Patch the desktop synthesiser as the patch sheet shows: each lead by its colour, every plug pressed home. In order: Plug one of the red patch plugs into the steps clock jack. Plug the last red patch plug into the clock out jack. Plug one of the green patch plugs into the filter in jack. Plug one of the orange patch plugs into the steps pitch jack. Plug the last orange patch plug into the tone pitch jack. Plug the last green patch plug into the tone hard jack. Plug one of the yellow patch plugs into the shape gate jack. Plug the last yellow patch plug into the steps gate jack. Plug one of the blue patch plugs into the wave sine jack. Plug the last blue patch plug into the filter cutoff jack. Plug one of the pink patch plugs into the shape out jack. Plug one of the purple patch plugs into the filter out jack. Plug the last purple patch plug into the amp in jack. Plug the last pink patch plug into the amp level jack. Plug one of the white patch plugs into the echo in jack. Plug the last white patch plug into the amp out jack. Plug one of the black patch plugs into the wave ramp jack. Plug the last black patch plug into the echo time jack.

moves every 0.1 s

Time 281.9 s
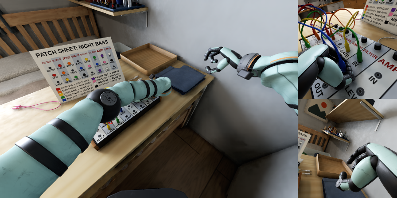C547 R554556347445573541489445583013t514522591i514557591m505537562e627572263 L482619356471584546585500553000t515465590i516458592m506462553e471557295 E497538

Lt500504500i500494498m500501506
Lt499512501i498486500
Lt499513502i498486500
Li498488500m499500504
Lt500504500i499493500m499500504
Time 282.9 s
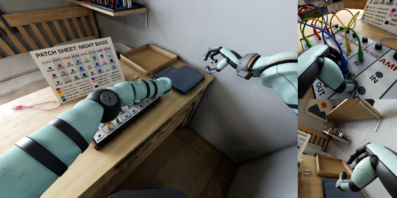C547 R554556348445573541489445583013t514522591i514557591m505537562e626572264 L482619355470583547585501553012t514478590i514443591m505464564e471557295 E497538

L498497496510500506500
L498495495512500507500m500499501
L499494494513500507500
L500494495512500507500m500499497
L500494495511500507500
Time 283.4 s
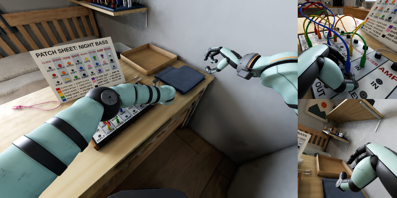C547 R554556347445573541489445583013t514522591i514557591m505537562e627572263 L482616354461566564585500553012t514478590i514443591m505463566e472556295 E497538

L500495495509500505500m500500497
L500496497506500503500
L499497498503500502500
hold
hold
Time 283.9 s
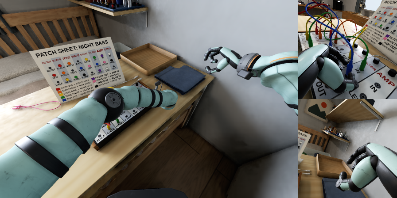C547 R554556347445573541489445583013t514522591i514557591m505537562e627572263 L482615353457557570585500552012t514478590i514444591m505463563e473556294 E497538

hold
L498498499
L497498499500499499500
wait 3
Lt500495500i500505500
hold
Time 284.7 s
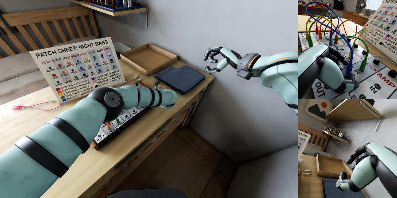C547 R554556347445573541489445583013t514522591i514557591m505537562e627572263 L482615353457558569585500553011t514477591i514444591m505463563e473556294 E497538

hold
Li500505500
Lt500499500i500505500
Lt500499500
Lt500498500i500500499
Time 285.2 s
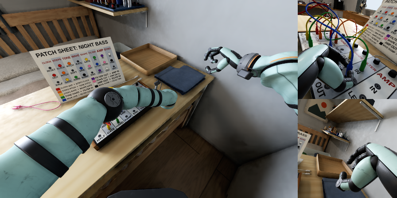C547 R554556347445573541489445583013t514522591i514557591m505537562e627572263 L482615353457558569585500553003t514473591i515451592m505464563e473556295 E497538

Lt501498498i501504498m500500499
Lt501492495i502510494m500500498
Lt502486492i503515491m500500497
Lt502485491i503515490
Lt502483491i503516490m500500497
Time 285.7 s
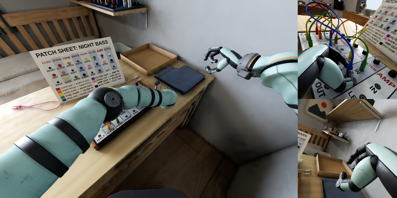C547 R554556347445573541489445583013t514522591i514557591m505537562e627572263 L482615353457558569585500553002t515472590i516452591m505463560e473556294 E497538

Lt501487493i502513493
Lt501491496i501509496m500500497
hold
Lm500500497
L499499499
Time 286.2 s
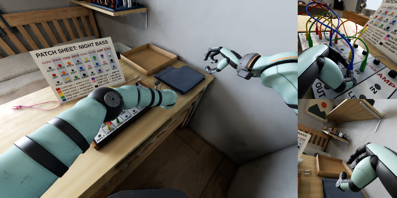C547 R554556347445573541489445583013t514522591i514557591m505537562e627572263 L482615353457558569585500553002t514472591i515452592m505463556e473556295 E497538

hold
Lt501490495i502510494m500499498
Lt502488494i503512493
Lt502486492i503513491
Lt502484491i503515490
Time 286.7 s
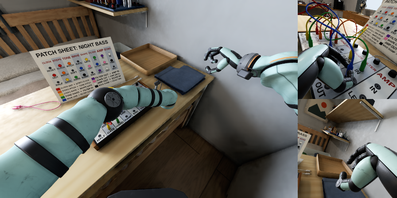C547 R554556348445573541489445583013t514522591i514557591m505537562e627572264 L482615353457558569585500553002t515472591i515452592m505463553e473556295 E497538

L499500499t503482489i504517488
L500502500
L500503500m500500499
L499503499t502481488i504518487
L499504500
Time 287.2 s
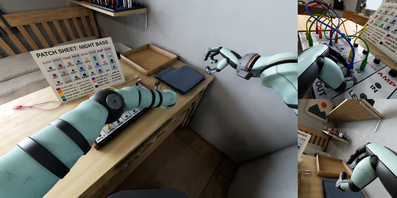C547 R554556348445573541489445583013t514522591i514557591m505537562e627572264 L482616354457557569585500553002t516472590i515452592m505462552e474557295 E497538

L499505500
L499505500
L499505500
hold
L500503500
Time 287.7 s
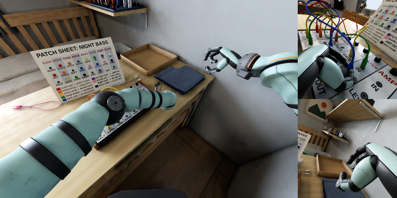C547 R554556348445573541489445583013t514522591i514557591m505537562e627572264 L482617354456557569585500553002t516472590i515452592m505462552e474558294 E497538

hold
hold
L499502500t501483490i504517488
L499500500t500492496i501508496
L500499499t500501500i500501500
L501497498i500499500
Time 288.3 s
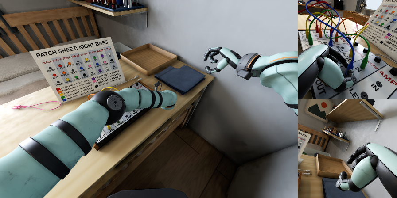C547 R554556348445573541489445583013t514522591i514557591m505537562e627572264 L482617353457558569585500553002t516472590i515451592m505462552e474558294 E497538

L502492494t500502500i500498500
L504486490t500503500i500498500
L505481488t500505500i500496500m500500501
L506478487t499505501i499493500m500501505
L506475487t499503500m500502506e505476498
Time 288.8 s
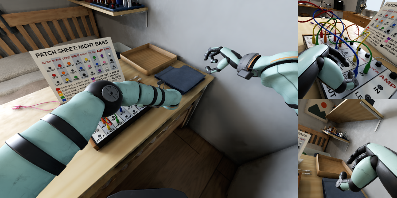C547 R554556347445573541489445583013t514522591i514557591m505537562e627572263 L485609349457557570585500553009t516477590i515447592m505463554e473549295 E497538

L504472488m500501506e505473497
L500470492m500500505
L496467495500500500500m500499504
L490455497497504498500
L483444497493508497500
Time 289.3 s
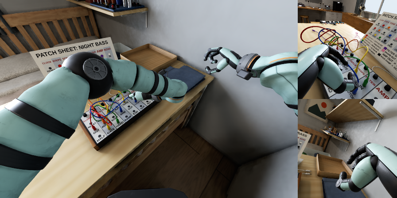C547 R554557348445573541489445583013t514522591i514557591m505537562e626572263 L485591345460559570586499550012t515478590i514443592m505463562e469530294 E497538

L471445495489512495500
L459452493485515494500e435453494
L448467492484517495500e425467491
L440482492484518496500
L436491492483518497500
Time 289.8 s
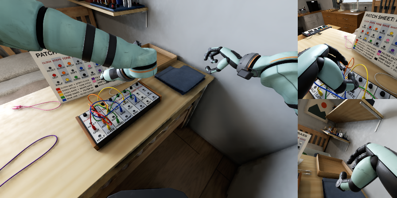C547 R554556348445573541489445583013t514522591i514557591m505537562e627572263 L462570341487579560598500522012t515478590i514443592m505463562e433507289 E497538

L436496491482517498500
L437499491483517499500
L437500491483517500500
L437501491483517502500
L438502491483518503500e455513466
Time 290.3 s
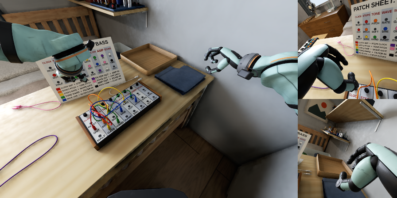C547 R555556348445573541489445583013t514522591i514557591m505537562e627572263 L428571335505595532599499487012t515478590i514443592m505463562e398506270 E497538

L439503492484518504500
L439504492484518505500
L440505492484518507500
L440506493485518508500
L440508495486518509500
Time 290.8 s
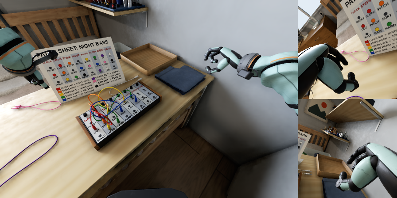C547 R555556348445573541489445583013t514522591i514557591m505537562e627572263 L394574330501600499589499454012t515478590i514443592m505463562e382513253 E497538

L441510496486518510500
L442512499487518511500
L443514502488518512500
L444518504489518513500
L446521507490518514500
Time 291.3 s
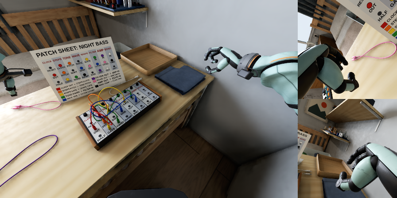C547 R555556348445573541489445583013t514522591i514557591m505537562e627572264 L360582329477595477568499426012t515478590i514443592m505463562e378519249 E497538

L448524511491518514500
L450528515491519515500
L453531517493519516500
L456534517494519516500
L460539517495519516500
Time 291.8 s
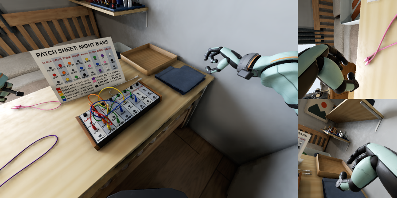C547 R555556348445573541489445583013t514522591i514557591m505537562e627572263 L331599336444579475539498408012t515478590i514443592m505463562e380529260 E497538

L465542516497518516500
L475541512499515513500
L486539509499512510500
L494531506
L498522504
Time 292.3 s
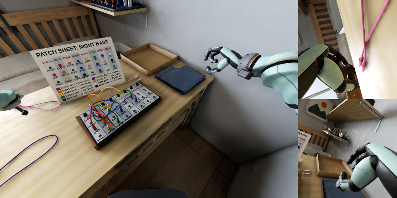C547 R555556347445573541489445583013t514522591i514557591m505537562e628572263 L317619342425564487516499401012t515478590i514443592m505463562e383550270 E497538

L501511502
L503503501501501500500
hold
hold
hold
L501498499
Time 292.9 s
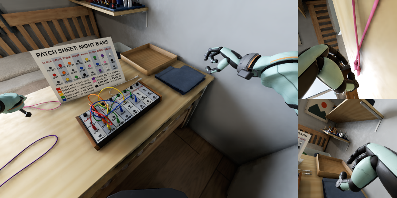C547 R555556348445573541489445583013t514522591i514557591m505537562e627572263 L317623343424564488515499401012t515478590i514443592m505463562e384553272 E497538

L501500498
L502504496
L503507496501500501500
L502509496
L501509497
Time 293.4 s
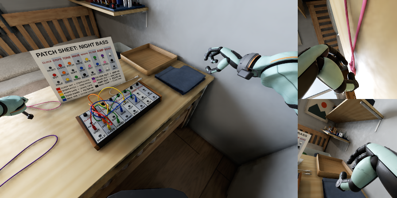C547 R555556348445573541489445583013t514522591i514557591m505537562e627572263 L317626342424564488515500401012t515478590i514443592m505463562e384556271 E497538

L501507498
L501504498
L501501499
L501499498500500499500
L501499495500499499500i500501499
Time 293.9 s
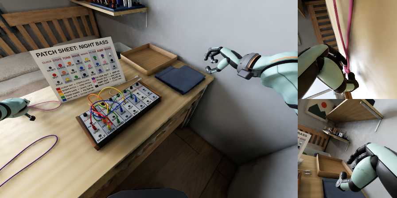C547 R555556348445573541489445583013t514522591i514557591m505537562e627572263 L317629342424564488516500401012t515478590i514443592m505463562e385558272 E497538

L500499490500497499500
L500498486500495498500
L500498482501492496500
L501499479502489494500
L503499477502486493500
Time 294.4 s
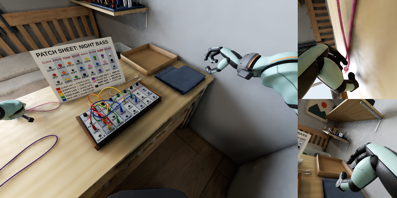C547 R555556348445573541489445583013t514522591i514557591m505537562e627572263 L317630334430569480528501404012t515478590i514443591m505463562e382553268 E497538

L505498477502484492500
L508498476503482492500
L510498477504481492500
L510498479504482492500
L510498483504484493500
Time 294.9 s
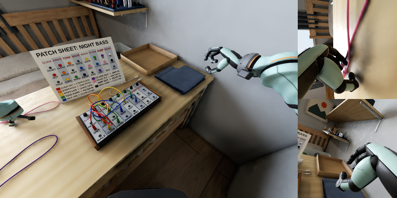C547 R555556348445573541489445583013t514522591i514557591m505537562e627572263 L322630321451580466558501418012t515478590i514443591m505463562e379547264 E497538

L508498487504487494500
L505498491503491496500
L503496496501495498500
L502492500500498499500i500500501
L500488501500498499500
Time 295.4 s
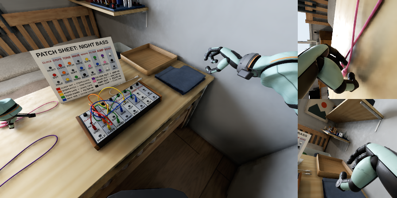C547 R555556348445573541489445583013t514522591i514557591m505537562e627572263 L325629318462585463569500428012t515478590i514443591m505463562e378544262 E497538

L497485499501496499500
L495485498501494499500
L495488498502492499500i500500499
L495492498501493499500
L496494498501495500500
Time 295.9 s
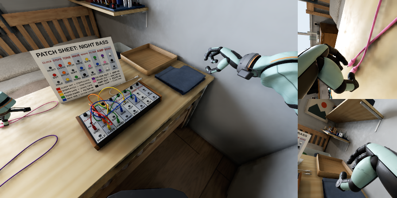C547 R555556348445573541489445583013t514522591i514557591m505537562e627572263 L323623318468586461577500436012t515478590i514443591m505463562e378543262 E497538

L498496498501497500500
hold
hold
hold
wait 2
L502498499
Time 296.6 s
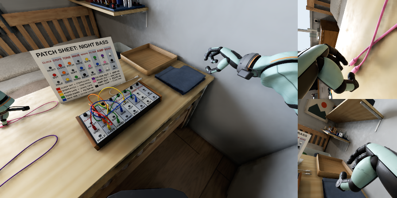C547 R555556348445573541489445583013t514522591i514557591m505537562e627572263 L322623317469587461579500438012t515478590i514443591m505463562e378543262 E497538

hold
hold
L501498499
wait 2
L499498498500503500500
L496498497500508499500
L493498496501513499500
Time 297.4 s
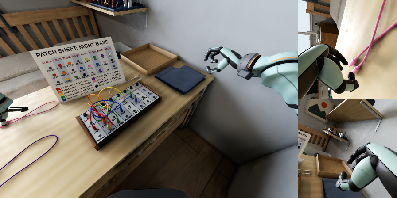C547 R555556348445573541489445583013t514522591i514557591m505537562e627572263 L322622317467587462575500434012t515478590i514443591m505463562e377542260 E497538

L492498495502515499500
L493498495501514499500
L494498496501512499500
L495498497501509499500
L497498498501507499500
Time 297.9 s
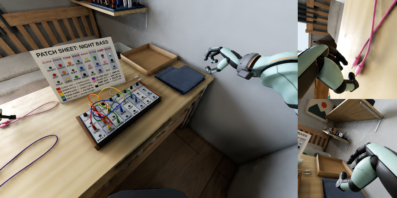C547 R555556348445573541489445583013t514522591i514557591m505537562e627572264 L317622316461588473557500418012t515478590i514443591m505463562e374541253 E497538

hold
L501498499500501500500
L501498499
hold
hold
L501500498500499501500
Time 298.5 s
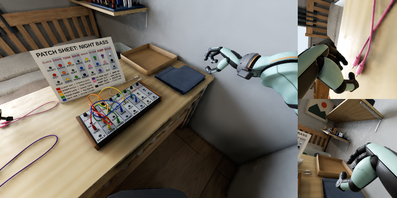C547 R555556348445573541489445583013t514522591i514557591m505537562e627572264 L317622316460588474554500416012t515478590i514443591m505463562e374541252 E497538

L501503496
L501507496499499501500
L501509497499498502500
L501508498
L501507498
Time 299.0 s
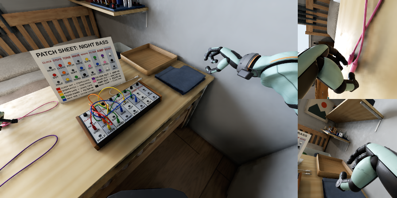C547 R555556348445573541489445583013t514522591i514557591m505537562e627572263 L317627314459587472556500417012t515478590i514443591m505463562e374543254 E497538

L501504498
L502501497
L503500495
L504499493
L506500492
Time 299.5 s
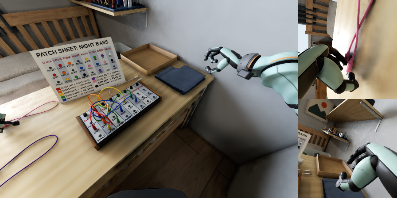C547 R555556348445573541489445583013t514522591i514557591m505537562e627572264 L318629313459587472556500417012t515478590i514443591m505463562e374543253 E497538

L506501492
L504501494
L502502496
hold
L501500498
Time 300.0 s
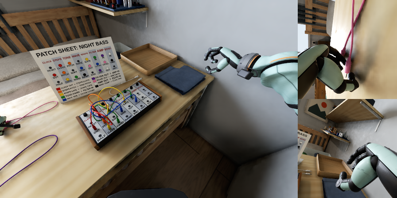C547 R555556348445573541489445583013t514522591i514557591m505537562e627572264 L320630310459587472556500417012t515478590i514443591m505463562e373543252 E497538

hold
L501499499
hold
hold
L500499501t500495500i500504500
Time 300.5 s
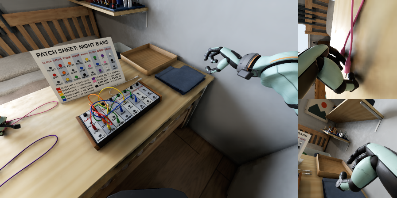C547 R555556348445573541489445583013t514522591i514557591m505537562e627572264 L320630310459587472556500417012t514478590i514443591m505463562e373543252 E497538

L499499502
L499499502i500504500
L499499501i500504500
Li500504501
L500499500i500504501
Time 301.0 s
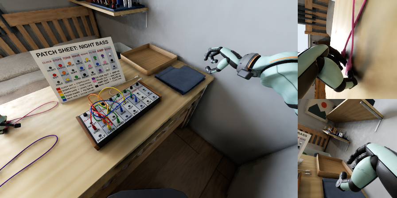C547 R555556348445573541489445583013t514522591i514557591m505537562e627572264 L319630311459587472556500417005t514473590i515448591m505463562e374544253 E497538

Lt500498500i500504500
Lt500500501i500501500
Lt501495497i501506496m500500499
Lt502488493i503513493m500500497
Lt503483489i504517489
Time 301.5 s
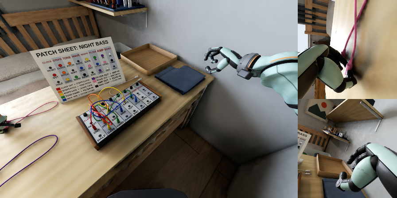C547 R555556348445573541489445583013t514522591i514557591m505537562e627572264 L319630312459587472556500417002t514472590i515451590m505463561e374544253 E497538

Lt502487493i503512494m500500497
Lt502485492i503513493m500500497
Lt502483491i503515492
Lt503482489i504516490m500500497
hold
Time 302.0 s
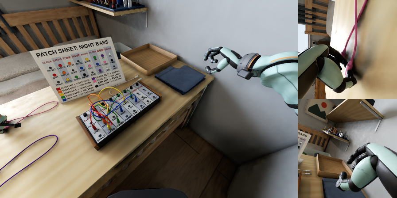C547 R555556348445573541489445583013t514522591i514557591m505537562e627572264 L319630312459587472556500417002t514472590i515452591m505463556e374544253 E497538

Lt503480488i504518489m500500498
Lm500500498
hold
hold
L501489501500496500500t503480487m500499499
